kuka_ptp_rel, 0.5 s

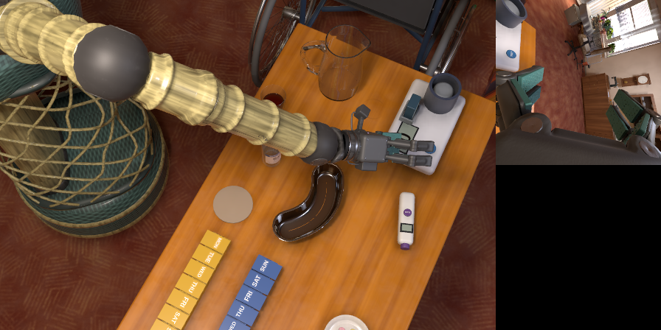R joints 153 45 -20 102 -37 28 122, 801 -713 1082, 92 -17 -36, 18 -62 76, 112. Torso joints 662. Camera 325 -1213 2389, 9 40 -91, 95 -30 -4

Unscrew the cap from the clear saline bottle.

PTP_REL {A1 1.79, A2 18.13, A3 12.90, A4 -1.69, A5 -16.44, A6 -15.50, A7 10.24}
